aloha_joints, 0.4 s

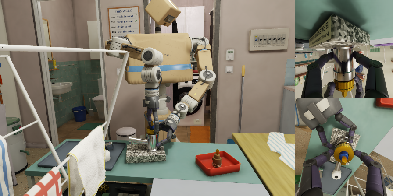R joints 90 2 -109 50 -75 12 135, 480 -152 131, 0 0 -100, 100 8 0, 53, tips 0 -34 145, 0 35 147. L joints 47 -6 -98 48 8 -7 -28, 479 -150 61, 53 -74 -42, 81 58 0, 44, tips 0 29 145, 0 -31 146. Torso joints 611. Base. Camera 1307 -332 448, -96 19 -21, 20 98 -3
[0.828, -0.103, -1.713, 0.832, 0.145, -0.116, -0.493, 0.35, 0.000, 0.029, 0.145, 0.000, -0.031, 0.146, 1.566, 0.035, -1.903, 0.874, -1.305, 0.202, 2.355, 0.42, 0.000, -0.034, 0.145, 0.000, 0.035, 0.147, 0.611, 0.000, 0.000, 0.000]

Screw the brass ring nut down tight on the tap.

[0.825, -0.104, -1.713, 0.827, 0.145, -0.124, -0.492, 0.23, 0.000, -0.003, 0.132, 0.000, 0.015, 0.124, 1.620, 0.035, -2.043, 0.949, -1.203, 0.303, 1.948, 0.50, 0.000, -0.040, 0.146, 0.000, 0.039, 0.147, 0.610, 0.000, 0.000, 0.000]
